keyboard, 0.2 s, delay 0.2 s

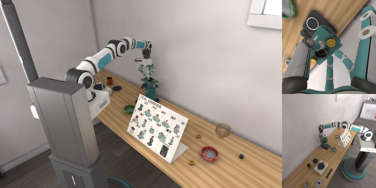R 25 726 1578, 0 100 0, 92 0 39, 31, tips 0 -24 145, 101 -33 139, 15 17 145, -12 21 146, -102 -33 138. Base. Camera 983, -2 51 86, 100 4 0

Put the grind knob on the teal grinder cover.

> d23 r1 s36 e7 z4 index 2 0 -1 little -1 0 0
